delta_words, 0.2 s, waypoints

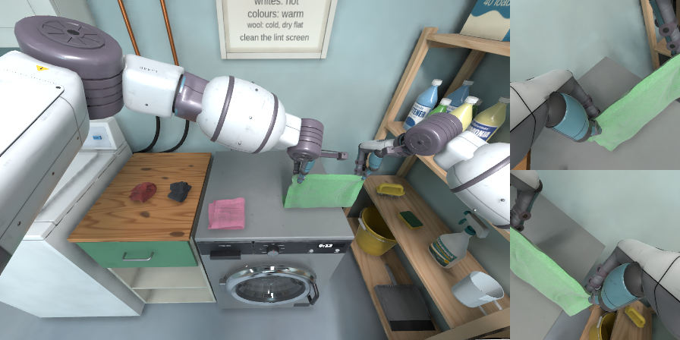R 381 462 528, 0 100 0, -17 0 99, 0, tips 20 51 153, 35 64 156, 6 68 153. L 165 478 530, 0 100 0, -17 0 -98, 0, tips 19 -49 153, 31 -64 155, 5 -63 154. Base. Head 0 40. Camera 1516, 0 64 76, 100 0 0

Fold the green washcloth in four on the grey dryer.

R right 1 down 14 near 20 tipaway 0t504527488i493478490m500495498 L down 14 near 19 tipright 1t505471488i497522490m502509495 B500500500
